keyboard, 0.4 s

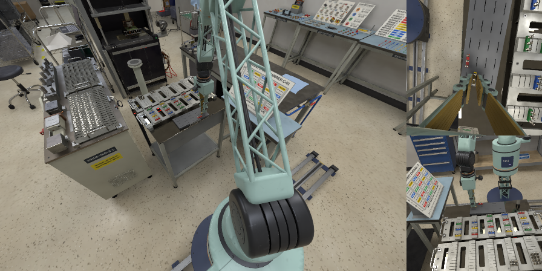R 2 745 867, 0 100 0, -56 0 83, 13. Camera 795, 0 77 64, 100 0 0

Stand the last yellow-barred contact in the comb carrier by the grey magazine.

> r1 x13
